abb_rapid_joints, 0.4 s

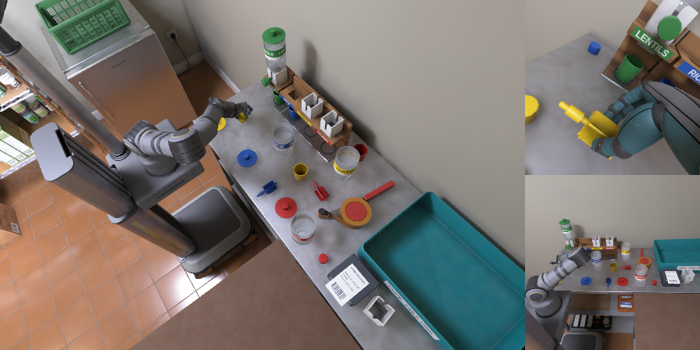R joints 72 63 71 135 51 -37 -80, 451 36 58, 3 24 -97, 100 -9 1, 28, tips 12 15 105, 18 54 106, 4 58 104. Torso joints 586. Base. Camera 145 -754 1082, 17 42 -89, 81 -58 -12
MoveAbsJ [71.8,62.7,70.9,135.3,50.8,-37.3,-80.3], vmax, fine, tool0;
g_MoveTo 27.8;
Set_thumb [11.5,15.5,104.6];
Set_index [17.7,54.1,105.6];
Set_middle [3.7,57.7,104.5];
Set_torso [586.3];
Set_base [0.0,0.0,0.0];

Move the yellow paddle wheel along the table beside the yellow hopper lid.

MoveAbsJ [71.2,37.4,52.3,134.6,61.4,8.4,-105.4], vmax, fine, tool0;
g_MoveTo 12.8;
Set_thumb [13.2,30.8,101.7];
Set_index [17.1,44.6,102.5];
Set_middle [3.8,54.5,103.6];
Set_base [0.1,-0.2,0.0];
